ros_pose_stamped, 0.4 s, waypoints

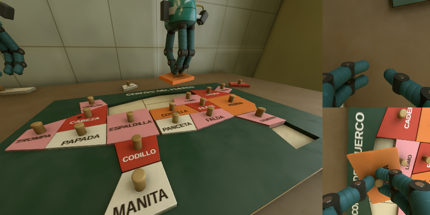R 513 -42 90, 0 0 -100, -88 -48 0, 1, tips 0 -10 145, 12 7 147, -12 9 147. L 477 397 91, -1 -1 -100, -99 -11 1, 20, tips 0 19 145, 12 -18 146, -12 -18 147. Base. Head 0 28. Camera 193 0 134, 88 0 -47, 0 -100 0
right_pose: {position: {x: 0.5129, y: -0.0417, z: 0.0905}, orientation: {x: -0.861, y: 0.509, z: -0.002, w: 0.001}}
right_gripper: {position: 0.0015}
right_thumb: {thumb_x: 0.0000, thumb_y: -0.0104, thumb_z: 0.1451}
right_index: {index_x: 0.0115, index_y: 0.0070, index_z: 0.1470}
right_middle: {middle_x: -0.0115, middle_y: 0.0092, middle_z: 0.1470}
left_pose: {position: {x: 0.4772, y: 0.3971, z: 0.0908}, orientation: {x: 0.746, y: -0.666, z: 0.002, w: 0.006}}
left_gripper: {position: 0.0204}
left_thumb: {thumb_x: 0.0000, thumb_y: 0.0193, thumb_z: 0.1450}
left_index: {index_x: 0.0115, index_y: -0.0182, index_z: 0.1465}
left_middle: {middle_x: -0.0115, middle_y: -0.0182, middle_z: 0.1466}
base: {forward: 0.0000, left: 0.0000, turn_left: 0.000}
head: {pan: -0.001, tilt: 0.490}

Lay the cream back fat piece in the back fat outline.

right_pose: {position: {x: 0.4686, y: 0.0312, z: 0.0856}, orientation: {x: -0.816, y: 0.578, z: 0.002, w: 0.000}}
right_gripper: {position: 0.0000}
right_thumb: {thumb_x: 0.0000, thumb_y: -0.0064, thumb_z: 0.1436}
right_index: {index_x: 0.0115, index_y: 0.0049, index_z: 0.1463}
right_middle: {middle_x: -0.0115, middle_y: 0.0048, middle_z: 0.1455}
left_pose: {position: {x: 0.5264, y: 0.4974, z: 0.0853}, orientation: {x: 0.786, y: -0.619, z: -0.001, w: 0.001}}
left_gripper: {position: 0.0206}
left_thumb: {thumb_x: 0.0000, thumb_y: 0.0194, thumb_z: 0.1450}
left_index: {index_x: 0.0115, index_y: -0.0185, index_z: 0.1464}
left_middle: {middle_x: -0.0115, middle_y: -0.0183, middle_z: 0.1465}
base: {forward: 0.0001, left: 0.0000, turn_left: 0.000}
